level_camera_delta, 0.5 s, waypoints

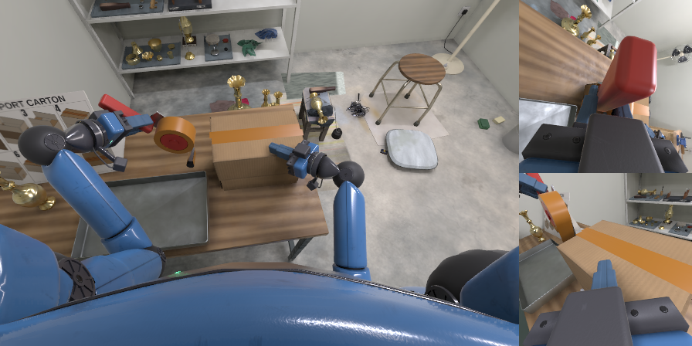R 43 581 393, -80 25 54, 56 0 83, 0. L -312 495 416, 40 57 72, 76 -64 8, 26. Base. Head 0 62. Camera 806, 0 88 47, 100 0 0

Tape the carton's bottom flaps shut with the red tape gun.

R500509501498500498500 L515415510505489494474 B500500500
